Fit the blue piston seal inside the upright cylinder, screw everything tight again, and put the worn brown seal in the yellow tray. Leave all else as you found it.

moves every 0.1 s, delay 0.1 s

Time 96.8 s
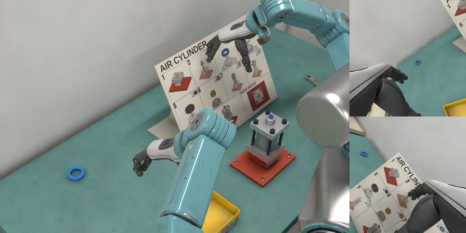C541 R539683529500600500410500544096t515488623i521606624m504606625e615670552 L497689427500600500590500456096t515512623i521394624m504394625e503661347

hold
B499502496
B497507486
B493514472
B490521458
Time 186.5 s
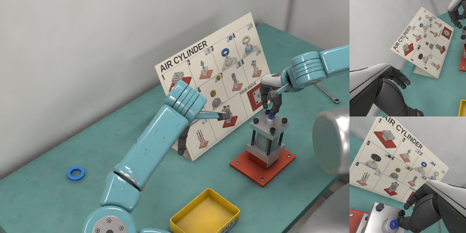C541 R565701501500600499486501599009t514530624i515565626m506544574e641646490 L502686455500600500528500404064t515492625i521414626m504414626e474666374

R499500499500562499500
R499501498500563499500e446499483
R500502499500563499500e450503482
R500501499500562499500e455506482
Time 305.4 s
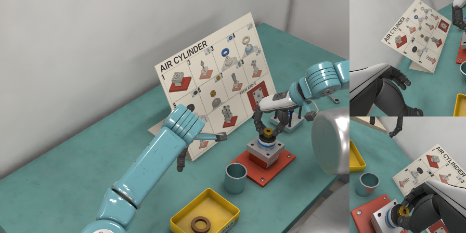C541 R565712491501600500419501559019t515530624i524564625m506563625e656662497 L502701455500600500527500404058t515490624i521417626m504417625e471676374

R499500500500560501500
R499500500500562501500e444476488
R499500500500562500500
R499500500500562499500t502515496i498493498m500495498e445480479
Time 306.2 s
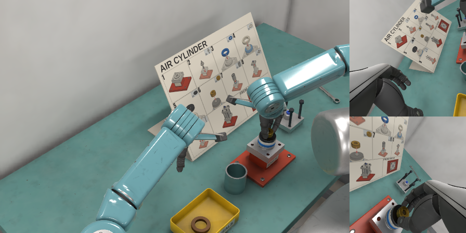C541 R565712491500600500573500568019t514529624i523563625m506562625e615646482 L502701455500600500527500404058t515490624i521417626m504417625e471677374

R499500501500537500500t502511497i500496499m500496499e480501489
R500500501499523500500t501503500i500499500m500499500
R500500500499507501500t501499500i500501500m500501500
R500501501499478501500t501499500i500502500
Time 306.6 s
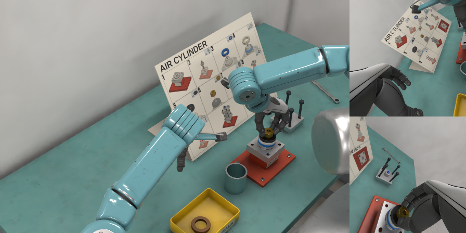C541 R565712491501600500593499538021t513528624i524564625m506563626e610647479 L502701455500600500527500404058t515490624i521417626m504417625e471676374

R500500501500452501500t501499500i500502500m500502500e523486503
R500500499500440500500t501498500i500503500m500502500
R500500499500438500500t500496500i500504500m500506500e540489510
R500500500499439500500t500496500i500504500
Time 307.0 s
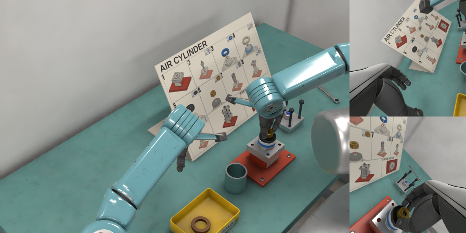C541 R565712491500600500549500587027t514525624i524567625m506566625e618643481 L502701455500600500527500404058t515490624i521417626m504417625e471677374

R501500500499439500500e553503517
R501500499499438500500t501500500
R500500499500439500500e559518518
R500500500500441501500
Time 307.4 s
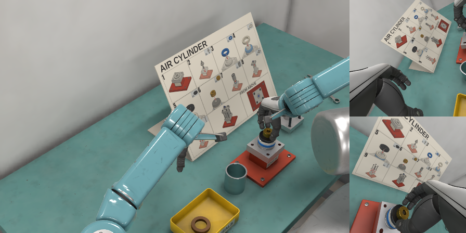C541 R565712491501600500453500588033t515523624i524570625m506571625e645646490 L502701455500600500527500404058t515490624i521417626m504417625e471677374

R500500501499444501500
R501500502499448500500e537526509
R500500502499452500500
R499500501499454501500
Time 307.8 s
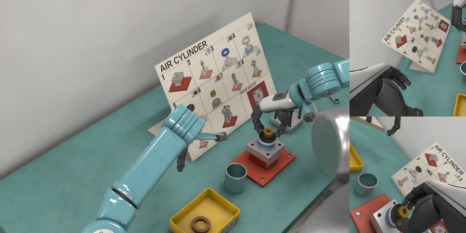C541 R565712491501600501408501538033t515523624i524570625m506571625e658654494 L502701455500600500527500404058t515490624i521417626m504417625e471677373

R499500501499454501500e502542515 Le500500500
R500501501500453500500e492551517
R501502501500449500500e478548515
R500501501500443500500
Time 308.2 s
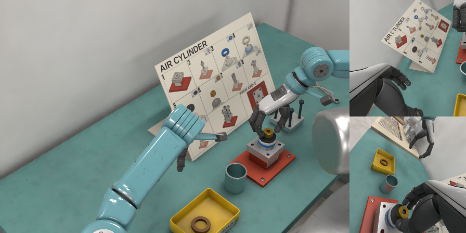C541 R565712491500600500404500472033t515523624i524570625m506571625e660670499 L502701455500600500527500404058t515490624i521417626m504417625e471676373

R499500501500439500500
R499500500500437499500m500499500
R499500499500442499500t500505500i500496500m500495500
R499500499500451499500e452498493
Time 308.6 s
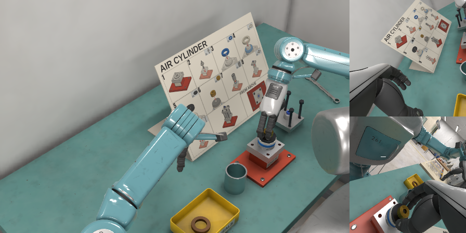C541 R565712492499600499468499405031t515524624i524569625m506569625e636681501 L502701455500600500527500404058t515490624i521417626m504417625e471677374

R500500499501467499500t500505500i500496500m500495500
R500500500501485499500t500504500i500496500m500496500
Rt500502499i500499500m500498499
Rt501507498i499497499m500497498
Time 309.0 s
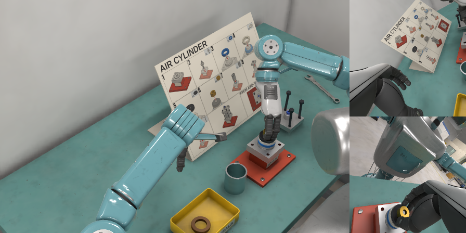C541 R565712491500600499497499400023t515528624i524566625m506565626e628680500 L502701455500600500527500404058t515490624i521417626m504417625e471677374

Rt501511496i499495498m500494497
Rt501511497
Rt500508498
R500500500501516500500
R501500500501540500500
R501500501500556500500t501509498e556497506
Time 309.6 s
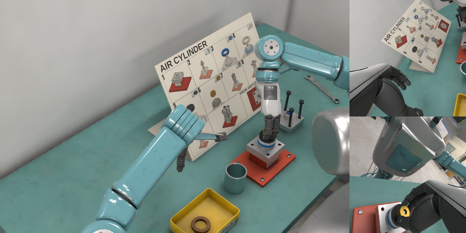C541 R565712491500600500489500401021t515530623i524565625m506565625e630680500 L502701455500600500527500404058t515490624i521417626m504417625e471677374

R501500501500561501500t502511497i499495499m500494498
R500500501500561501500t502512497i499494499m500493498
R500500500499558501500i499493499m500492498e544485494
R500500500499555501500t501512497
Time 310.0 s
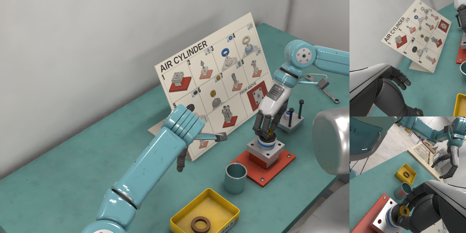C541 R565712492501600501414501450020t515530624i524565625m506565625e656676501 L502701455500600500527500404058t515490624i521417626m504417625e471677373

R500500500500552501500i499493498e520476492
R500500500500550501500
R500500500500550501500
R500500500500550501500e485473494
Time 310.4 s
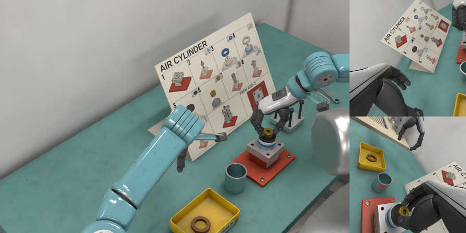C541 R565712491501600500401501513020t515530624i524565625m506564625e661669499 L502701455500600500527500404058t515490624i521417626m504417625e471677374

R500500500500551500500
R500500500500556500500e460471493
R500500500500560501500
R499500500500562501500e444478488
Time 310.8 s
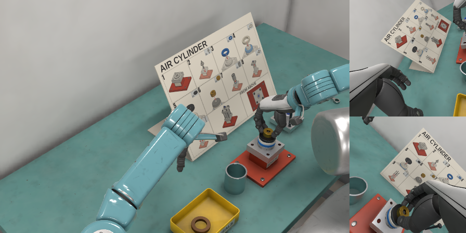C541 R565712491501600500436501577020t515530624i524565625m506564625e650658496 L502701455500600500527500404058t515490624i521417626m504417625e471677374

R499500501500563500500
R500500500500562499500e443482478
R500500500500562499500t502514496m500494498e450477471
R500500501501562500500e456485473
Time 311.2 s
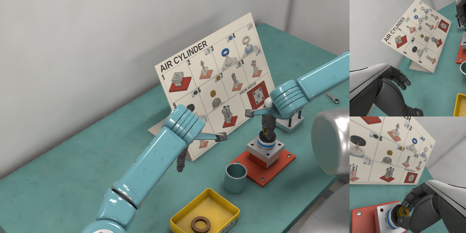C541 R565712491500600499520501598020t515529624i524564625m506563625e628650490 L502701455500600500527500404058t515490624i521417626m504417625e471677374

R500500501501558500500e463494478
R500500501500547500500
R500500500500534500500t502509498i499497499m500496498
R500500501500520500500t500501500i500499500m500499500e490502495
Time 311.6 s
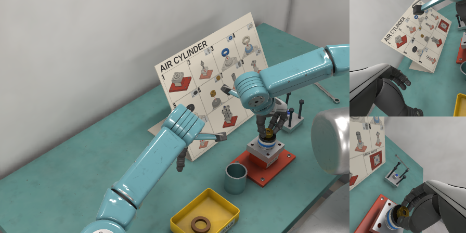C541 R565712491500600500585500553020t514529624i524564625m507564625e612646480 L502701455500600500527500404058t515490624i521417626m504417625e471676374

R500500500500501500500t500499500i500501500m500501500e497491491
R500500500500472501500t500499500i500502500m500502500e512483494
R500500500500448500500t501498500i500502500m500502500e527486505
R500500500500439500500t500498500i500503500m500502500
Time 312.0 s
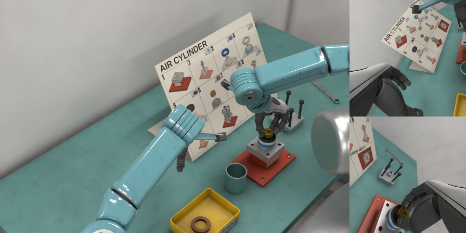C541 R565712491500600500580500560024t514527624i524566625m507566626e615643479 L502701455500600500527500404058t515490624i521417626m504417625e471677374

R500500500500438500500t500496500i500504500m500505500
R501500500500438500500t500496500e550497516
R501500500500438501500t500498500
R500500500499438501500e559513519
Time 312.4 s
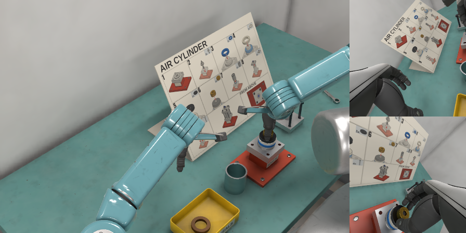C541 R565713491501600500502500600032t515523624i524570625m507570626e634642486 L502701455500600500527500404058t515490624i521417626m504417625e471677374

R500500499499439500500
R500500500500441500500e553525515
R501500501500445501500
R501500501499450501500
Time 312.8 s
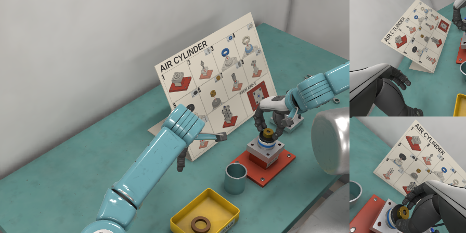C541 R565712491501600501425500566033t515523624i524570625m507571626e656651493 L502701455500600500527500404058t515490624i521417626m504417625e471677373

R500500501499454501500i500501501
R499500501499455500500
R499500502499454500500e500540514 Le500499500
R500500501499453500500e488550517
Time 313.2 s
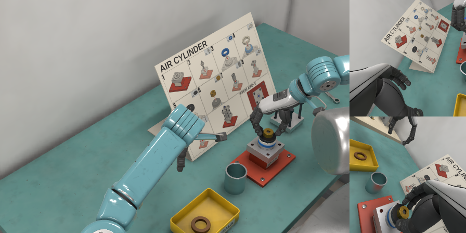C541 R565712491501600500401501512033t515523624i524571626m507571626e661660496 L502701455500600500527500404058t515490624i521417626m504417625e471677373

R501501502500449500500
R500501501500445500500
R499500500500441500500
R499501500500439500500t500501500i500497500m500499500
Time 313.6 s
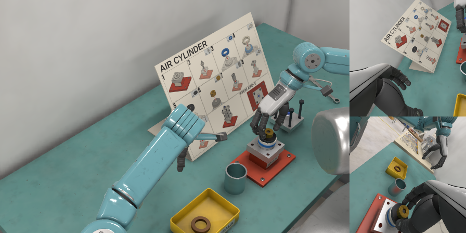C541 R565712492500600500424500435033t515523624i524571626m507571626e648678502 L502701455500600500527500404058t515490624i521417626m504417625e471676373

R499500499500443500500t500505500i500493500m500494500
R499500499500451499500i500493500e452499493
R500500500501467499500t500505500m500494500
R500500500501485499500t500501500i499497499m500499499
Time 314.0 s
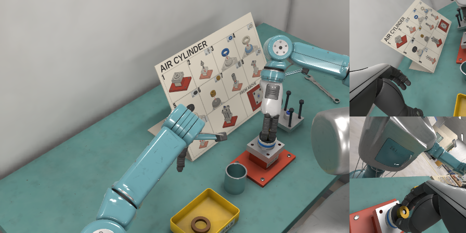C541 R565712491499600499484499401025t515526624i524566626m507567626e632679500 L502701455500600500527500404058t515490624i521417626m504417625e471676373

Rt501505499i499495499m500497499
Rt501510497i499493498m500495498
Rt501514496i499491497m499493497
R500500501501505500500
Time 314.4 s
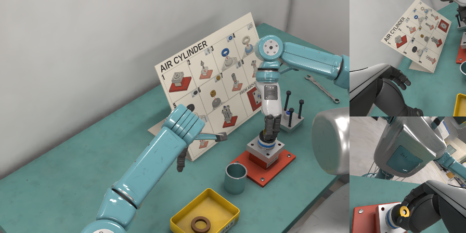C541 R565712491500600500497500400021t515529624i524564626m507565625e628679499 L502701455500600500527500404058t515490624i521417626m504417625e471676373

R500500501501527500500t501514496i498490497m500492497
R501500500500549500500e548499507
R501500501500560500500
R501500501500562500500i499492498
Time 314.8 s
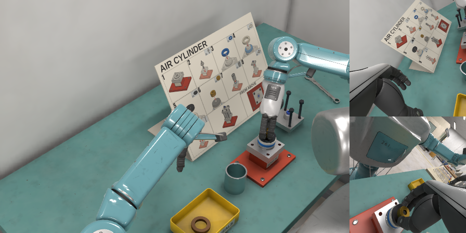C541 R565712491501600501443501418020t514529624i524563625m507565625e644678502 L502701455500600500527500404058t515490624i521417626m504417625e471676373

R500500501500560501500e550486495
R501500501499556501500e539478492
R501500500499552501500
R500500500500550501500
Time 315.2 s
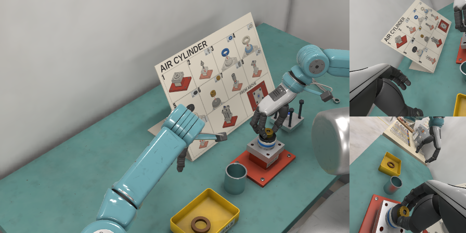C541 R565712491501600500401501485020t514529624i525563626m507565625e659671499 L502701455500600500527500404058t515490624i521417626m504417625e471676373

R500500500500549501500e504476494
R500500500500549501500
R500500500500549500500
R500500500500553500500e469474495
